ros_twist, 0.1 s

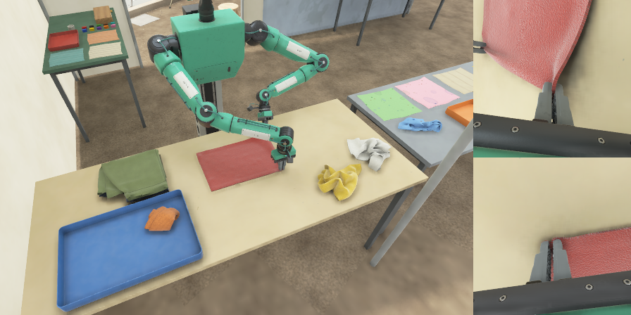R 614 174 796, 0 0 -100, -1 -100 0, 5. L 364 201 811, 63 -18 -76, -77 0 -64, 3. Base. Camera 1454 -363 1870, -66 23 -72, 35 94 -2

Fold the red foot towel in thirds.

right_twist: {linear: {x: 0.000, y: -0.009, z: 0.000}, angular: {x: 0.00, y: 0.00, z: 0.00}}
right_gripper: {position: 0.006}
left_twist: {linear: {x: 0.000, y: 0.000, z: 0.000}, angular: {x: 0.00, y: 0.00, z: 0.00}}
left_gripper: {position: 0.000}
cmd_vel: {linear: {x: 0.000, y: 0.000}, angular: {z: 0.00}}
